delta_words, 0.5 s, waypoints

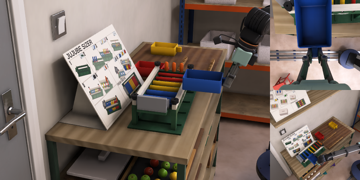R 311 513 1217, -33 94 10, 28 -1 96, 15. Base. Camera 1526, 0 41 91, 100 1 0

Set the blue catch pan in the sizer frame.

R right 5 down 96 near 20 tipaway 0 close 15 B500500500
